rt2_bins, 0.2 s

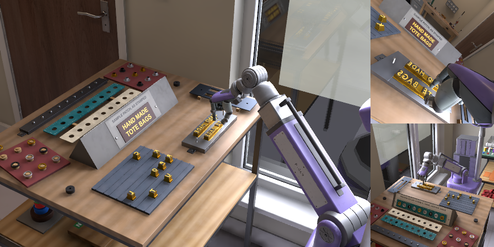R 568 -148 51, 2 -1 -100, 100 -2 2, 3, tips 16 31 122, 16 66 123, 7 33 70, -8 29 65, -17 31 57. Base. Camera -86 1203 1021, 42 -72 -55, -86 -51 1

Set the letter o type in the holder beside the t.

0 130 147 140 128 128 128 226 128 127 128 128 128 128 128 130 134 127 130 135 127 128 134 128 128 128
